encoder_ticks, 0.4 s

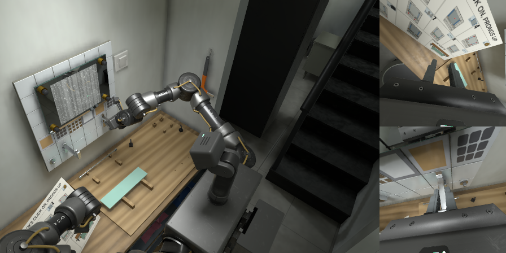R joints 113 21 -108 96 -67 -27 -14, 704 -163 341, 75 -4 -66, -5 -100 0, 14. L joints 129 39 -125 139 -58 -11 -132, 467 239 267, 41 -11 -91, 61 -70 36, 30. Torso joints 762. Base. Camera -57 506 1315, 31 -64 -70, -84 -54 12
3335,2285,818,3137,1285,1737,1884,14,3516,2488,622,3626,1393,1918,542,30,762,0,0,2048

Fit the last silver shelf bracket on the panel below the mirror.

3323,2285,815,3137,1291,1728,1884,0,3516,2488,622,3625,1394,1918,541,30,762,0,0,2048
